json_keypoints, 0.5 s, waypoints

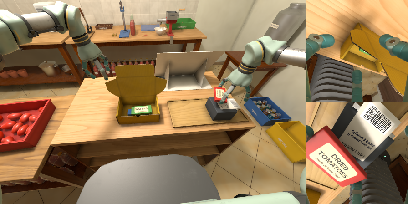R 504 -447 992, 0 0 -100, -100 -8 0, 133, tips 0 -76 147, 71 41 146, -57 33 148. L 626 200 1084, -1 -17 -98, 90 -44 7, 75, tips 0 45 146, 39 -23 146, -39 -23 146. Base. Camera 106 -9 1413, 68 -6 -73, -9 -100 0
{"right": {"points": [503.4, -446.2, 1112.3, 579.7, -440.6, 992.4, 427.4, -452.8, 992.2], "thumb": [0.0, -75.6, 146.7], "index": [70.5, 40.6, 146.2], "middle": [-57.3, 33.3, 147.5]}, "left": {"points": [626.9, 220.5, 1202.6, 668.6, 178.8, 1087.9, 583.8, 220.4, 1081.1], "thumb": [0.0, 45.3, 146.4], "index": [39.3, -22.9, 146.3], "middle": [-39.3, -22.6, 146.4]}, "base": [0.0, 0.0, 0.000]}

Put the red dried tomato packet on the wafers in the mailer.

{"right": {"points": [493.7, -243.7, 1112.2, 560.7, -276.9, 992.2, 427.4, -209.3, 992.2], "thumb": [0.0, -74.2, 147.7], "index": [70.5, 40.5, 146.3], "middle": [-55.1, 30.2, 147.9]}, "left": {"points": [626.9, 220.2, 1202.7, 668.6, 178.7, 1087.9, 583.9, 220.1, 1081.1], "index": [38.9, -22.7, 146.2], "middle": [-39.5, -22.5, 146.3]}, "base": [0.0, -0.2, 0.000]}
